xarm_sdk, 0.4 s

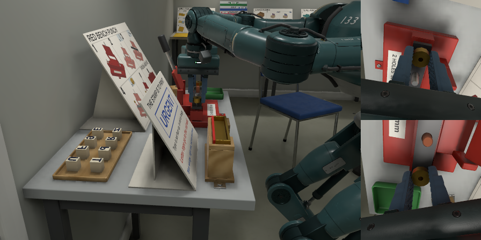R 509 -83 867, 0 -1 -100, 92 39 0, 23. L 507 93 867, 0 -1 -100, 100 -1 0, 23. Base. Camera 489 893 1126, 8 -92 -38, -100 -9 1
right.set_servo_cartesian([509.4, -83.3, 867.3, -179.9, 0.3, 113.1])
right.set_gripper_position(179)
left.set_servo_cartesian([507.1, 93.5, 867.0, 179.9, 0.5, 89.4])
left.set_gripper_position(179)
base.move(0.0, 0.0, 0.0)

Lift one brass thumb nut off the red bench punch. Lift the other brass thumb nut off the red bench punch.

right.set_servo_cartesian([508.6, -83.0, 877.0, -180.1, 0.1, 112.4])
right.set_gripper_position(113)
left.set_servo_cartesian([506.3, 92.5, 875.6, 180.0, 0.4, 88.8])
left.set_gripper_position(109)
base.move(-0.1, 0.1, 0.0)
